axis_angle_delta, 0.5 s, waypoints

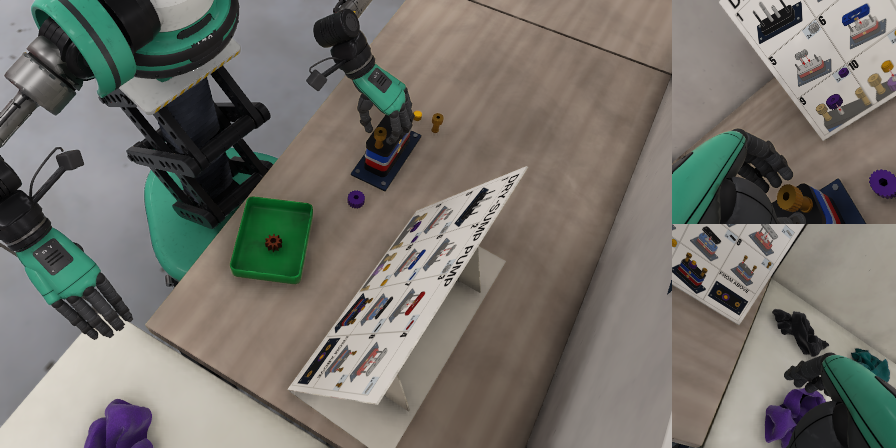R 462 -480 207, 0 0 -100, 100 0 0, 96, tips 15 -12 123, 21 106 124, 4 106 125, -13 107 122, -28 104 102. L 535 96 132, 3 1 -100, -98 -21 -3, 34, tips 15 -23 124, 21 -71 125, 4 -72 126, -12 -72 122, -27 -74 109. Base. Camera 953 -508 997, -34 39 -86, 74 67 1

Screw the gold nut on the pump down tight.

right position: 0.0 0.1 0.0; thumb: 0.0 0.0 0.0
left position: -1.6 1.9 -0.1; gripper: 3.4; thumb: 0.0 0.1 0.0; index: 0.0 0.1 0.0; middle: 0.0 0.0 0.0; ring: 0.0 0.1 0.0; little: 0.0 0.0 0.0
base: 0.0 0.0 0.0
